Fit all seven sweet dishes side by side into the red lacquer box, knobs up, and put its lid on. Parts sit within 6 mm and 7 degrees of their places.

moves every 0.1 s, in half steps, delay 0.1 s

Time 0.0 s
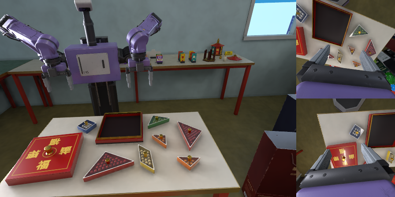C529 R391586437500600500598500517094e323514483 L491582435500600500598500517094e510517516

hold
B500500502
B500500509
B500500519
B500500528
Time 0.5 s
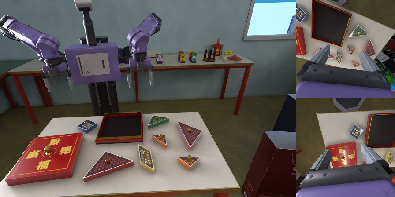C529 R394586437500600500598500520094e325514481 L494582437500600500598500520094e511517519

L504500501 B500500537
R504500501 B500500545
L502500501 B500500552
B500500559
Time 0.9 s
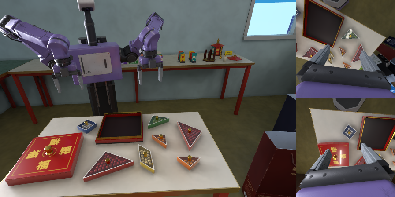C529 R409586436500600500595500532094e335514471 L508582450500600500595500532094e514517533

L500500502 B500500565
B500500570
B500500574
L500498502 B500500578
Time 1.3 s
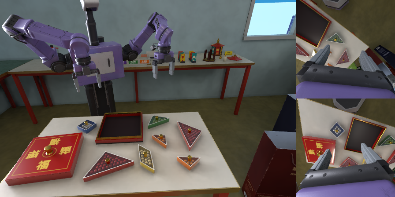C529 R433586440500600500586500551094e353514459 L527582474500600500586500551094e515517556

B500500581
B500500582
L500500502 B500500582
B500500581
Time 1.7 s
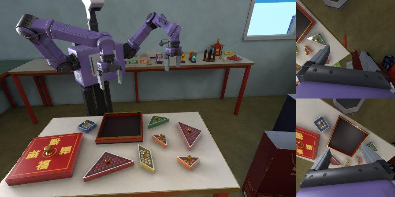C529 R459586450500600500571500571094e377514449 L542582506500600500571500571094e511517583

B500500580
B500500577
B500500573
B500500568
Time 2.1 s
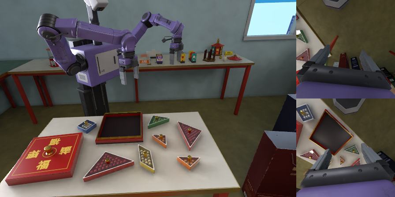C529 R481586466500600500553500585094e402514445 L549582539500600500553500585094e500517607

L498500499 B500500563
B500500556
B500500549
L500498498 B500500541
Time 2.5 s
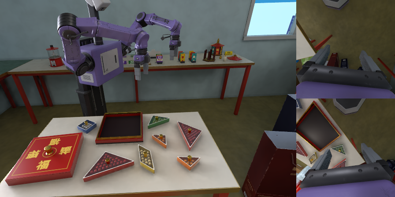C529 R495586480500600500537500593094e420514446 L549582564500600500537500593094e489517623

B500500533
B500500524
L499500496 B500500515
R499500496
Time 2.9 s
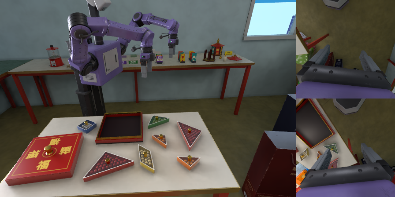C529 R500586488500600500529500596094e428514448 L547582576500600500529500596094e483517629

B507500500
B518500499
L505502497 B531500499
R510504498 B542500500
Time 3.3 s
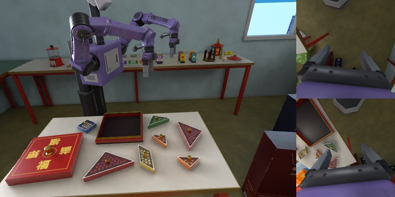C529 R508585485501600500530500596094e435514446 L555581573500600500530500596094e490517627

B552500500
B559500500
B563500499
B563500499
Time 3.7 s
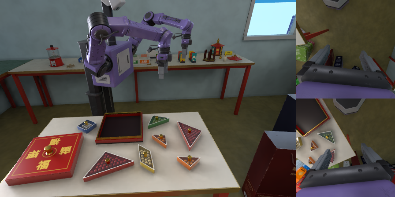C529 R533586477500600500530500595094e458514438 L581582565500600500530500595094e514517619

B562500500
B558500500
B551500500
B541500500
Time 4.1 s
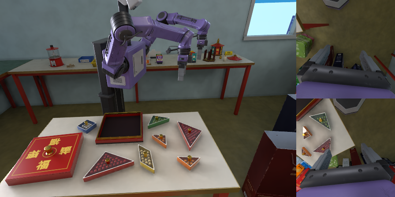C529 R555586470500600500530500595094e482514431 L602582558500600500530500595094e538517612

B530500500
B517500500
B506500498
B500500494
